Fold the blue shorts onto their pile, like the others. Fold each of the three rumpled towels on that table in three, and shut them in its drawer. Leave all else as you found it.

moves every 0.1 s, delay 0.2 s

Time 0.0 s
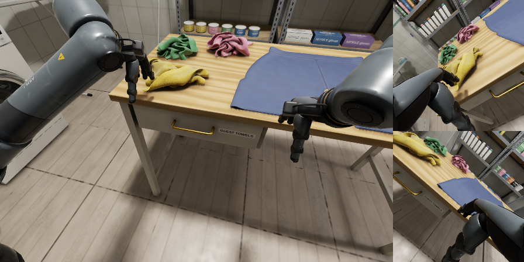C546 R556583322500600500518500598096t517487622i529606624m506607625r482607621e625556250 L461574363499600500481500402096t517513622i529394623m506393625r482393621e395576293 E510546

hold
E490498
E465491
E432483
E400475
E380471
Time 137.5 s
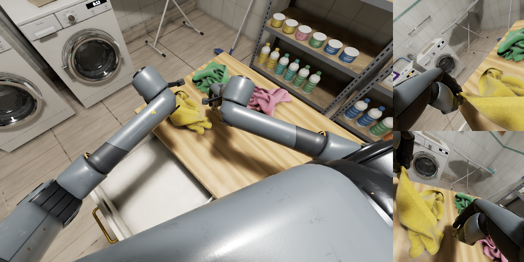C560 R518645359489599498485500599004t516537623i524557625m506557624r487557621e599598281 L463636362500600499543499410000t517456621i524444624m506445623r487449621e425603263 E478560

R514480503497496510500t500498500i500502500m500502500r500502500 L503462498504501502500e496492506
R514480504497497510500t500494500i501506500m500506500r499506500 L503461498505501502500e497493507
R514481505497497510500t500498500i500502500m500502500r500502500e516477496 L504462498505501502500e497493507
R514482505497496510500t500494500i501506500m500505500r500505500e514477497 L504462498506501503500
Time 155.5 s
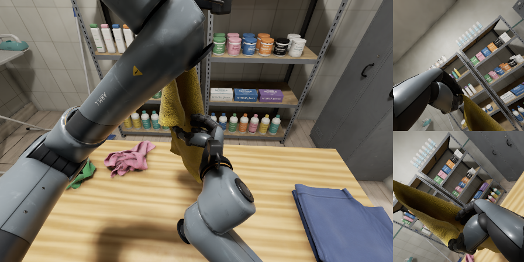C542 R494578337425507566566514573046t517516624i526578625m506578624r485578621e562629240 L490523355500577564500564423000t517455621i524444624m506445623r487449621e432573306 E500542

R498500506e506498512
R496500513501500499500r500498500e511496524
R492500515t500505500i500497500m500499500e511494528
R489501513t500502500m500498500r500498500e507494526
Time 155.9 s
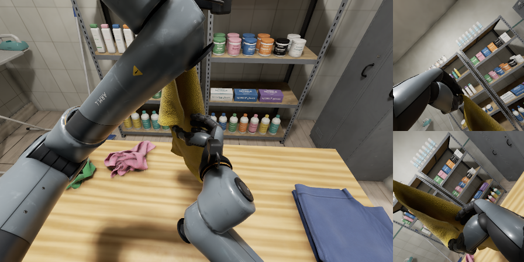C542 R494578339425507566566514573046t517516624i526578625m506578624r485578621e563628242 L490523355500577564500564423000t517455621i524444624m506445623r487449621e432573307 E500542

R489501510t500504500m500499500r500495500e501495519
R490500506t501509498i500495499m500497499r501494500
R494499502t500501500i500498500m500499500r500497500
Rt500498500i500501500m500499500r500502500
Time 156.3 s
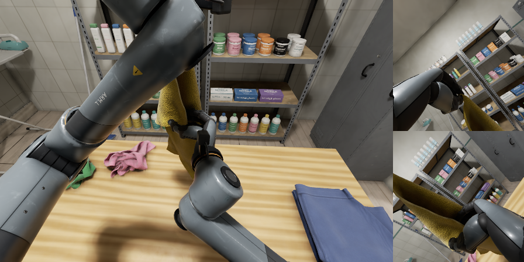C542 R490578344425507566567513574041t517519624i526575625m506577624r485576621e566626253 L490523355500577564500564423000t517455621i524444624m506445623r487449621e432573306 E500542

hold
Rt500500501i500499500m500498500r500499500
Rt500502500m500500501r500495500
Rt500509499i500495499m500499500
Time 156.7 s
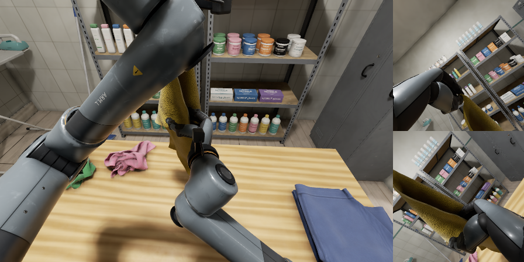C542 R489578345425507566566513574039t517520623i526575625m506575624r485574621e564626254 L490523355500577564500564423000t517455621i524444624m506445623r487449621e432573306 E500542

Rt500502500i500499500r500499500
R500500500t500506499i500497500m500497500r500498500
Rt500499500i500500501m500498500r500499500
Ri500498500m500495500r500499500
